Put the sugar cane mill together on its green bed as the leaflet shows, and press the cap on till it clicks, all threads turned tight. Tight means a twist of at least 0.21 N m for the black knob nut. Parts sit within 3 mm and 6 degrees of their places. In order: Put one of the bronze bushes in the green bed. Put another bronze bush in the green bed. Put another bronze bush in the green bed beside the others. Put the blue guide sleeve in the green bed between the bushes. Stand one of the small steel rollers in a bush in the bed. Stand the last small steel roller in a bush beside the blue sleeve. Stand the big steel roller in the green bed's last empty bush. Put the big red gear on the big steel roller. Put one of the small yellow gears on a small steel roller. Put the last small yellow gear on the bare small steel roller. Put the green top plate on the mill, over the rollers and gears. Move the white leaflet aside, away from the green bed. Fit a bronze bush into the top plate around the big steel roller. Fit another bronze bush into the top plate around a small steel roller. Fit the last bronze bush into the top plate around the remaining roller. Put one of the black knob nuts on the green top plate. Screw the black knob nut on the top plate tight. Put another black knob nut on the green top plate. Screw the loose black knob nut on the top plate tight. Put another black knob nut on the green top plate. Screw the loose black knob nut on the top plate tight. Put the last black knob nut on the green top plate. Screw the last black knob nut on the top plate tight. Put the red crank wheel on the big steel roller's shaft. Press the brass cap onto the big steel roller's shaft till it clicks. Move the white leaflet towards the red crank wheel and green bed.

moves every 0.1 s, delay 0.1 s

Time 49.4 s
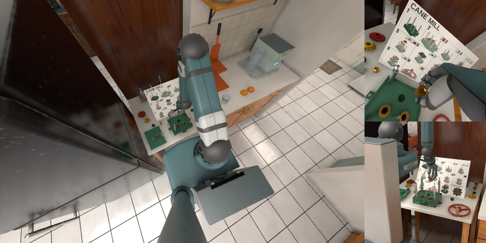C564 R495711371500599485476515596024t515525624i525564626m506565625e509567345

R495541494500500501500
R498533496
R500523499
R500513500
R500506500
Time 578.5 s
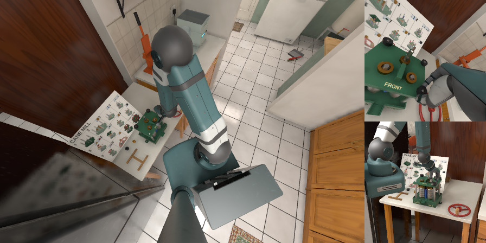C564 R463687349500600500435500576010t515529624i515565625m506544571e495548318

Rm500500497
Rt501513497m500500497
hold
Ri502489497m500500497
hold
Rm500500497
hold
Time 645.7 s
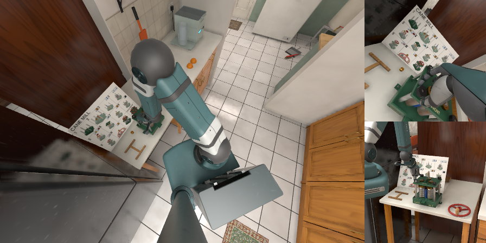C564 R440687337502600507413498550010t500529625i531564625m507545569e484549309

Rt510513498i492487496
Rt511508499i494491497
Ri494492497
Rt511507499i494492497
Rt512508498
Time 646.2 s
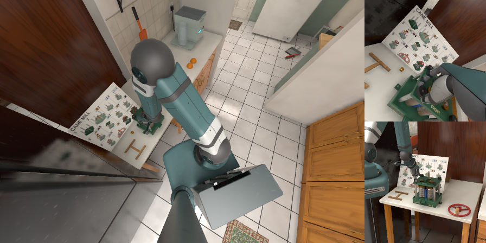C564 R440687337502600507413498550003t503533625i528559625m507545569e484549309

Rt512509497i493491496
Rt513510496i494491496
Rt512512496i493490496
Rt511513496
Rt509514496i497488496
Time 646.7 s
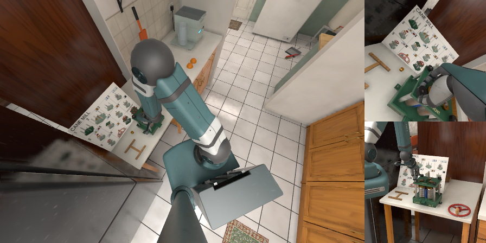C564 R440687337502600507413498550010t511529625i520563625m507545569e484549309

Rt504499500i497502500
Rt503496500i498504500
Rt502495500i499505500
Rt496497500i504503500
Rt489500500i511500500
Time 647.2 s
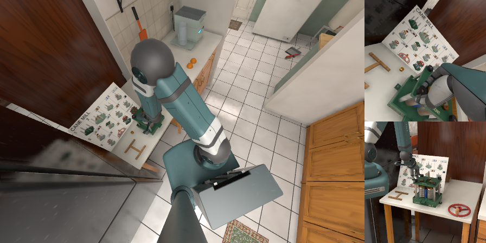C564 R440687337502600507413498550016t517525625i515568625m507545569e484549309

Rt483505500i515495500
Rt485508500i514493500
Rt493509499i506491499
Rt503512499i498489498
Rt510514498i493487496
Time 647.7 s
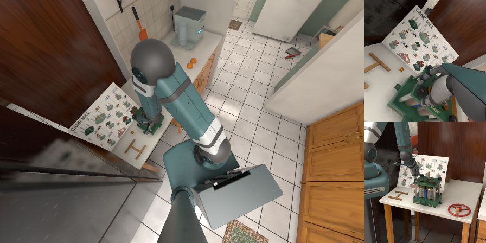C564 R440687337502600507413498550008t499530625i532562625m507545569e484549309

Rt512509499i494490497
Ri494491497
Rt511507499i494491497
Rt511508498i493491496
Rt512509497i493491496
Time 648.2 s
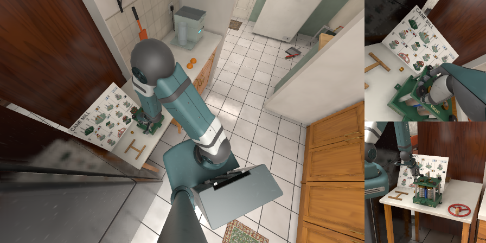C564 R440687337502600507413498550004t503533625i528560625m507545569e484549309

Rt513510497i493491496
Rt514511497i494490496
Rt513512496i495489496
Rt511514496i496488496
Rt506500500i496500500
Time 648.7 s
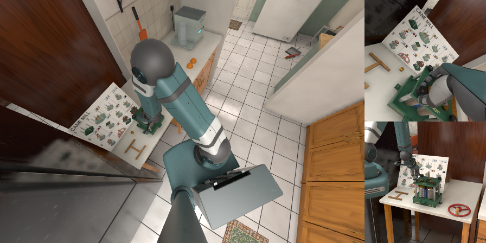C564 R440687337502600507413498550011t512528625i519564626m507545569e484549309

Rt504498500i498503500
Rt503496500i499504500
Rt499497499i502503499
Rt492499499i508501499
Rt485503500i514497500
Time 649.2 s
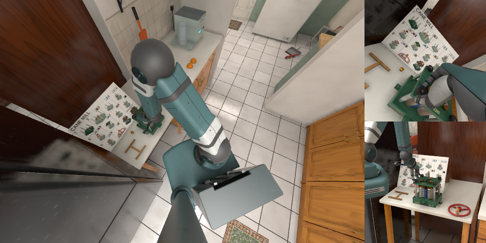C564 R440687337502600507413498550017t517525625i515568625m507545569e484549309

Rt483507500i515493500
Rt489508500i509492500
Rt499511500i501490499
Rt508513499i495488497
Rt511513498i493487496
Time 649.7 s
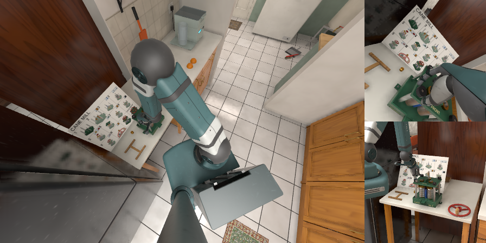C564 R440687337502600507413498550005t500532625i531560625m507545569e484549309

Rt512508499i494491497
Ri493491497
Rt512508498i493491496
Rt512509498i493491496
Rt513510497i493491496
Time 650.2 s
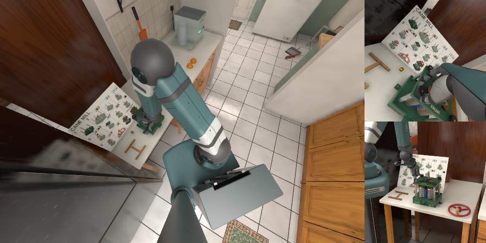C564 R440687337502600507413498550005t504532625i527560625m507545569e484549309

Rt514511497i493490496
Rt513512496i493489496
Rt512513496
Rt509514496
Rt503499500i498501500
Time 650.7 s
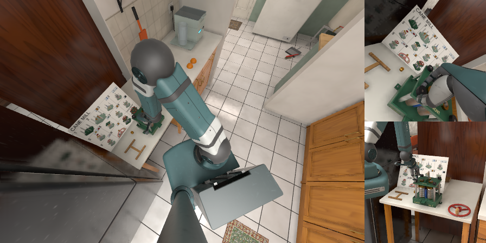C564 R440687337502600507413498550011t514528625i517565625m507545569e484549309

Rt502496500i499504500
Rt500495500i499504500
Rt495497499i505503499
Rt487501500i512499500
Rt483506500i516494500
